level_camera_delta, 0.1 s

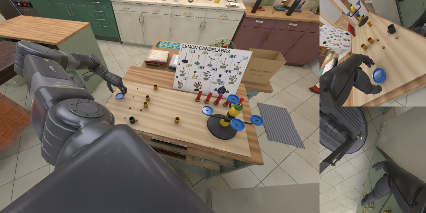R 248 718 -246, -47 48 -74, 42 86 30, 96, tips 15 -12 123, 24 105 124, 6 106 125, -10 40 66, -21 39 60. L -277 572 546, 0 100 0, -97 0 24, 69, tips 15 -5 125, 24 -89 125, 6 -89 126, -10 -40 66, -21 -39 60. Base. Head 44 53. Camera 1453, 0 80 60, 100 0 0

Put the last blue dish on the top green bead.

R500500500t500500500i499500500m500500500r500500500l499500501 L502500499500500500501t500500500i500500500m500499500r500500500l500500500 B500500500
